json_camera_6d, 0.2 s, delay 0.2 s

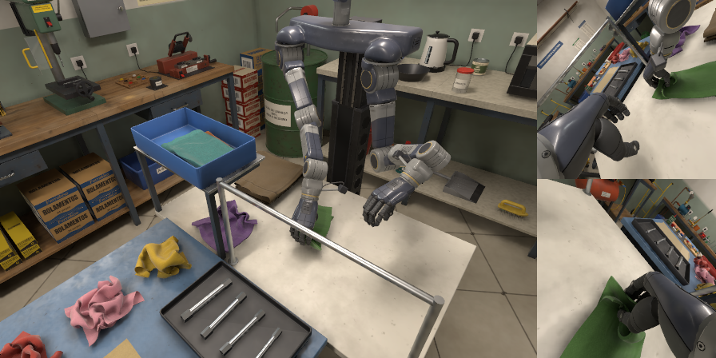R 137 202 1092, 4 81 59, -36 56 -75, 17, tips 15 33 123, 21 65 126, 4 66 125, -13 64 122, -29 66 111. L 330 117 964, -11 89 44, 94 -4 33, 50, tips 15 -14 124, 21 -79 125, 4 -80 125, -12 -80 122, -28 -82 110. Base. Camera 845, -5 -81 -58
{"right": {"position": [0.137, 0.202, 1.092], "rotation": [0.930, 0.182, -0.319, -0.365, 0.558, -0.746], "gripper": 0.017, "thumb": [0.015, 0.033, 0.123], "index": [0.021, 0.065, 0.126], "middle": [0.004, 0.066, 0.125], "ring": [-0.013, 0.064, 0.122], "little": [-0.029, 0.066, 0.111]}, "left": {"position": [0.330, 0.117, 0.964], "rotation": [-0.315, -0.456, 0.832, 0.942, -0.045, 0.332], "gripper": 0.050, "thumb": [0.015, -0.014, 0.124], "index": [0.021, -0.079, 0.125], "middle": [0.004, -0.080, 0.125], "ring": [-0.012, -0.080, 0.122], "little": [-0.028, -0.082, 0.110]}, "base": [0.000, 0.000, 0.000]}

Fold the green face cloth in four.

{"right": {"position": [0.137, 0.202, 1.092], "rotation": [0.930, 0.182, -0.319, -0.365, 0.558, -0.745], "gripper": 0.035, "thumb": [0.015, 0.022, 0.124], "index": [0.020, 0.073, 0.125], "middle": [0.004, 0.072, 0.125], "ring": [-0.013, 0.071, 0.122], "little": [-0.028, 0.073, 0.110]}, "left": {"position": [0.330, 0.117, 0.964], "rotation": [-0.315, -0.456, 0.832, 0.942, -0.045, 0.332], "gripper": 0.050, "thumb": [0.015, -0.014, 0.124], "index": [0.021, -0.080, 0.125], "middle": [0.004, -0.080, 0.125], "ring": [-0.012, -0.079, 0.122], "little": [-0.028, -0.082, 0.110]}, "base": [0.000, 0.000, 0.000]}
